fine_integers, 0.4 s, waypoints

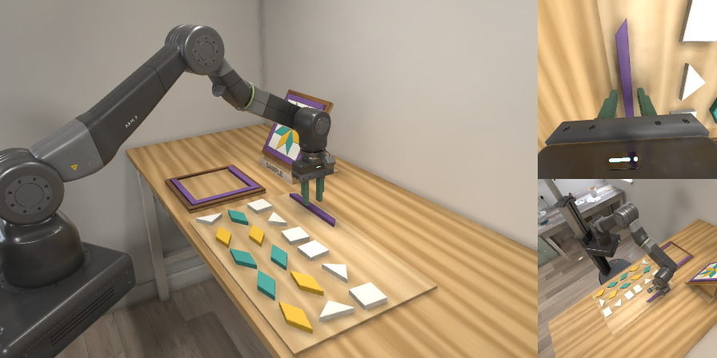R 636 -368 47, 0 0 -100, -80 60 0, 35. Base. Camera -387 -709 584, 83 39 -40, 41 -91 -4
63595,-36756,4667,14003,-28114,-5,3537,0,0,0

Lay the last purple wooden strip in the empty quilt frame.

63610,-36719,3256,14121,-28053,-24,3537,-12,3,1
